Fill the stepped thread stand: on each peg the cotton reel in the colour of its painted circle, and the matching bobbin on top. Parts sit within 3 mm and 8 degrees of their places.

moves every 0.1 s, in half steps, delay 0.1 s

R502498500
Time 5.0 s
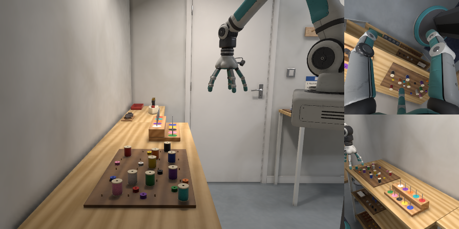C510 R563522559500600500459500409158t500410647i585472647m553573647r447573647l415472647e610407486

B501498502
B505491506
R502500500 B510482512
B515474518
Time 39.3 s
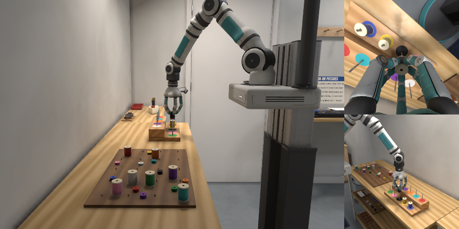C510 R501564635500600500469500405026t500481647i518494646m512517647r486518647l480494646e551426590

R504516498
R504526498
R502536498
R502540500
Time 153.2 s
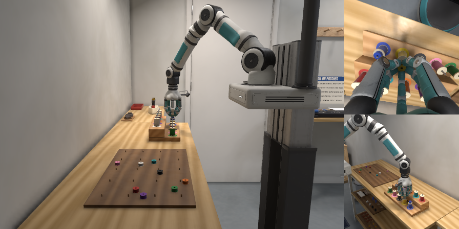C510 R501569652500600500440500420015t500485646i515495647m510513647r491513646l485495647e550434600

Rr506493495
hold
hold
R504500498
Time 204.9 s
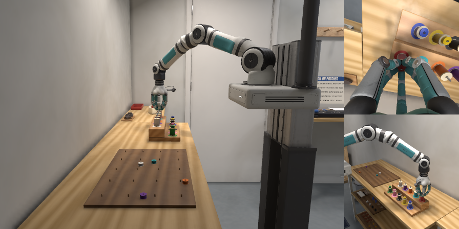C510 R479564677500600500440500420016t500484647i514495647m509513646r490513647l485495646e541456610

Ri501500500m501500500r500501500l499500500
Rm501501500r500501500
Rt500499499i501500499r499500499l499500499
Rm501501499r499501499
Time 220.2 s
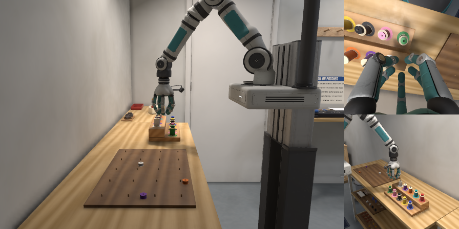C510 R490558594500600501434501424033t500475647i523493647m514520647r485520647l477493647e550417567

R517518398498504500500
R517516398498504500500
R519516397498504500500
R517518398498504500500
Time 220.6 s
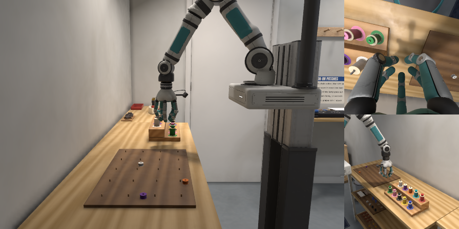C510 R494562570500600501432500427033t500475647i523493647m514520647r485520647l477493647e550416558

R517518398498504500500
R517518400498504500500
R517518400498504500500
R517516398500504500500
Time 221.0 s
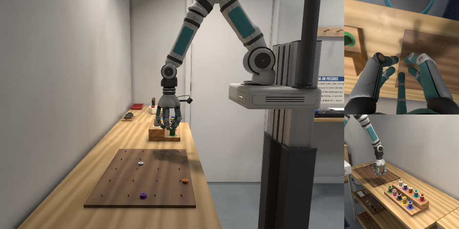C510 R497567547500600500430500429033t500475647i523493647m514520647r485520647l477493647e548416547

R517516398500504500500
R517518400498504500500
R517518400
R517518400498504500500
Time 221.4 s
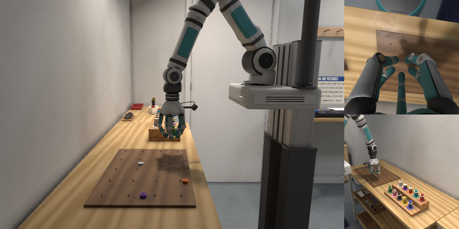C510 R501571524500600501428501431033t500475647i523493647m514520647r485520647l477493647e547419535

R515516398
R515516398498504500500
R515518400
R517518400498502500500
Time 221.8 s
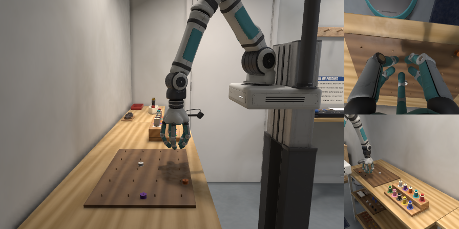C510 R505575501500600501426501433033t500475647i523493647m514520647r485520647l477493647e547423521

R517516400498504500500
R517516400
R517518400498502500500
R516516404498502500500
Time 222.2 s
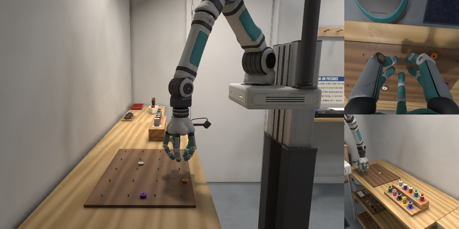C510 R509580478500600501424501435033t500475647i523493647m514520647r485520647l477493647e548429508

R514514416498502500500
R510516438498502500500
R507518462
R505514480
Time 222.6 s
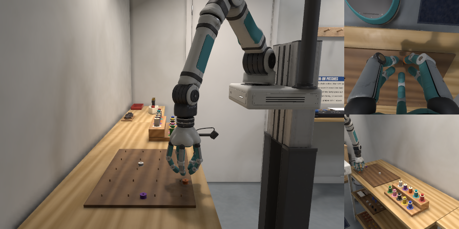C510 R512584460500600501423500436033t500475647i523493647m514520647r485520647l477493647e549435499

hold
hold
hold
hold
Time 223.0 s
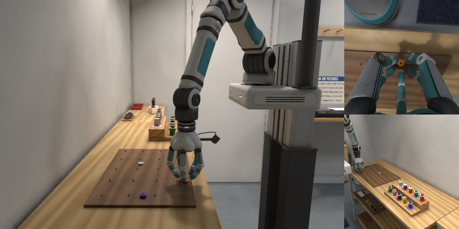C510 R512585459500600500423500436033t500475647i523493647m514520647r485520647l477493647e549436499

hold
R502500504
R502500506
hold
hold
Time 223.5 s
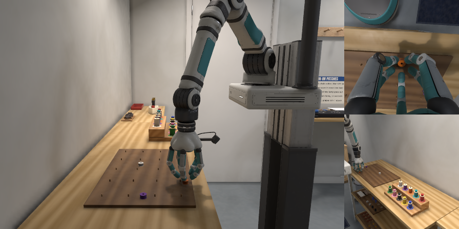C510 R512586459500600500423500436033t500475647i523493647m514520647r485520647l477493647e548436499

hold
R502510502t500504500i496501500m498497500r502497500l503501500
R502520502t500505500i495502500m497496500r503496500l505501500
R502522500t500505500i495502500m497496500r503496500
R502516500t500505500i494502500m497495500r504495500l505501500
